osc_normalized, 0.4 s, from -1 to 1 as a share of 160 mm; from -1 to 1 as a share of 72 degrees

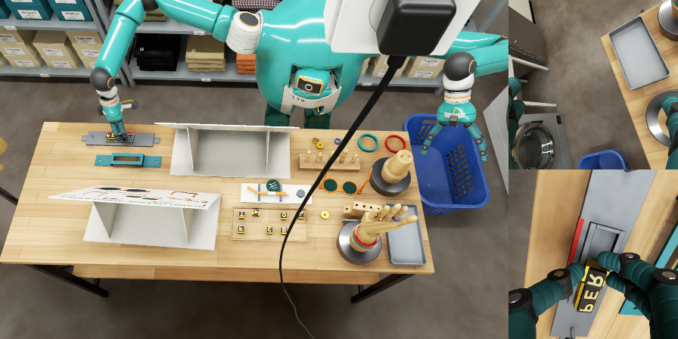R 246 -673 916, 20 -2 -98, 93 33 19, 15, tips 0 -16 145, 12 12 145, -12 19 147. L 453 346 1170, 63 17 -76, -34 -82 -46, 126, tips 0 75 145, 12 -74 147, -12 -74 147. Base. Camera 960 -209 2066, -45 1 -89, -1 100 1

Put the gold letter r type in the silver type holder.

[0.020, -0.006, -0.024, 0.002, 0.116, 0.001, 1.00, 0.000, 0.000, 0.000, 0.000, 0.000, 0.000, 0.000, -0.008, -0.003, 0.000, 0.000, 0.000, 0.000, 0.000, 0.000, -1.00, 0.000, 0.000, 0.000, 0.000, 0.000, 0.000, 0.000, 0.000, 0.000, 0.000, 0.000, 0.000]
